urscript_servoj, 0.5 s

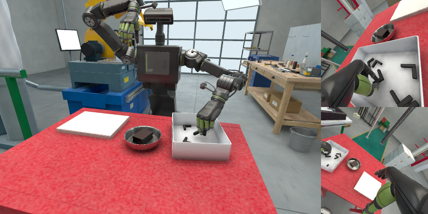R joints 142 29 -86 108 -74 96 -100, 356 -57 390, 0 0 -100, 100 0 0, 96, tips 15 -12 123, 21 106 124, 4 106 125, -13 107 122, -28 104 102. L joints 53 58 -47 89 81 -64 -16, 543 316 38, 0 1 -100, -80 61 0, 0, tips 15 -37 124, 16 -57 125, 7 -44 64, -9 -41 57, -22 -41 52. Torso joints 459. Camera 1216 278 399, -91 -20 -36, -22 97 1
servoj([2.4727, 0.5086, -1.5050, 1.8839, -1.2982, 1.6815, -1.7441]) # right
rq_move(0) # right
set_thumb([0.015, -0.012, 0.123]) # right
set_index([0.021, 0.106, 0.124]) # right
set_middle([0.004, 0.106, 0.125]) # right
set_ring([-0.013, 0.107, 0.122]) # right
set_little([-0.028, 0.104, 0.102]) # right
servoj([0.9292, 1.0183, -0.8258, 1.5601, 1.4108, -1.1122, -0.2878]) # left
rq_move(255) # left
set_thumb([0.015, -0.037, 0.124]) # left
set_index([0.016, -0.057, 0.125]) # left
set_middle([0.007, -0.044, 0.064]) # left
set_ring([-0.009, -0.041, 0.057]) # left
set_little([-0.022, -0.041, 0.052]) # left
set_torso([0.459])

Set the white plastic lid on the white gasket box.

servoj([2.4731, 0.5089, -1.5047, 1.8871, -1.2979, 1.6810, -1.7413]) # right
servoj([1.0484, 0.8745, -0.8753, 1.2902, 1.2690, -1.0872, -0.1524]) # left
set_thumb([0.016, -0.047, 0.121]) # left
set_index([0.018, -0.046, 0.121]) # left
set_middle([0.007, -0.045, 0.063]) # left
set_ring([-0.010, -0.043, 0.056]) # left
set_little([-0.022, -0.042, 0.051]) # left
